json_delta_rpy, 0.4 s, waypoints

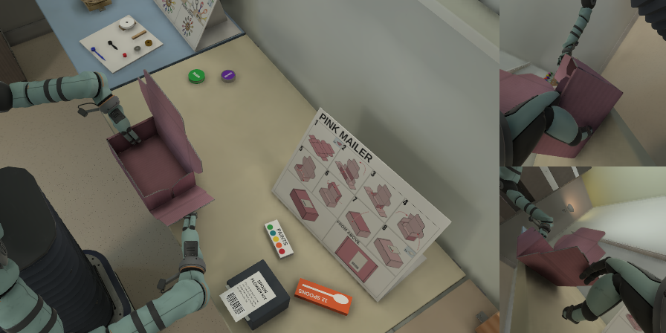R 472 -267 59, 40 62 -68, 36 57 74, 52, tips 13 7 105, 18 72 105, 3 72 106. L 475 116 21, 26 -19 -95, -5 98 -21, 5, tips 11 -32 103, 18 -48 104, 3 -50 105. Base. Camera 289 -826 1207, 30 47 -83, 84 -54 0

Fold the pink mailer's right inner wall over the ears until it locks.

{"right": {"position": {"x": 2.0, "y": 40.7, "z": 32.3}, "rotation": {"roll": 1.7, "pitch": -1.0, "yaw": 7.5}, "grip": 0.81, "thumb": {"thumb_x": 0.0, "thumb_y": -7.0, "thumb_z": 0.0}, "index": {"index_x": 0.0, "index_y": 5.8, "index_z": 0.0}, "middle": {"middle_x": 0.0, "middle_y": 6.9, "middle_z": 0.0}}, "left": {"position": {"x": 0.0, "y": 0.0, "z": -12.3}, "rotation": {"roll": 0.1, "pitch": -0.6, "yaw": -0.3}, "grip": 0.00, "thumb": {"thumb_x": 3.2, "thumb_y": -12.2, "thumb_z": -4.5}, "index": {"index_x": -0.4, "index_y": 7.0, "index_z": -2.7}, "middle": {"middle_x": 0.2, "middle_y": 5.0, "middle_z": -2.4}}}
